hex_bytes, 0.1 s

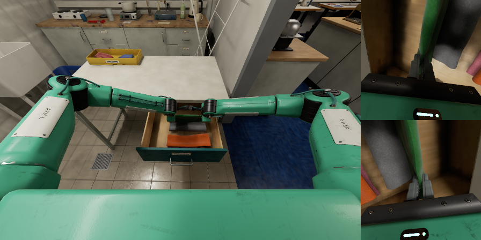R 149 612 512, 0 88 48, 1 -48 88, 8. L -53 614 518, 1 88 47, -1 47 -88, 6. Base. Head 0 52. Camera 1384, 0 79 62, 100 0 0

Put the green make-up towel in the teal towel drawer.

7FA7B0821800800800F52800848818800800800F56800800800800800
